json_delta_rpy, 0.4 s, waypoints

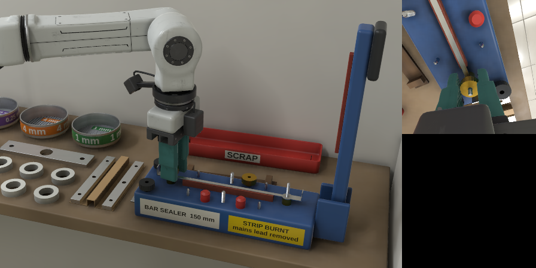R 771 -296 79, 0 0 -100, -94 35 0, 23. Camera -92 -416 618, 88 8 -48, 10 -99 3

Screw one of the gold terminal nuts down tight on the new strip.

{"arm": {"position": {"x": -4.3, "y": 1.9, "z": 0.5}, "rotation": {"roll": -0.1, "pitch": 0.1, "yaw": -34.7}, "grip": 0.41}}
